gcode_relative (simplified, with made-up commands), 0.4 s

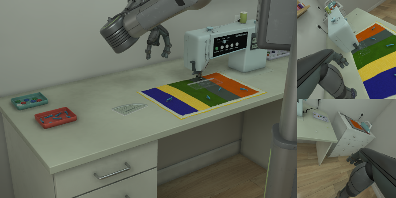R 568 -451 186, 0 0 -100, 100 0 0, 114, tips 18 -13 147, 25 124 148, 5 125 149, -15 125 145, -33 123 122. L 552 555 149, -11 8 -99, -79 59 14, 79, tips 18 -9 148, 28 -105 149, 7 -106 149, -11 -48 77, -26 -47 70. Camera -1150 253 710, 90 18 -41, 20 -98 0

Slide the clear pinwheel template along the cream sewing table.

T1 G91 G1 X0.3 Y0.5 Z0.1
T2 G91 G1 X-53.0 Y15.0 Z-16.2 A0.3 B0.9 C-22.8 S83.9
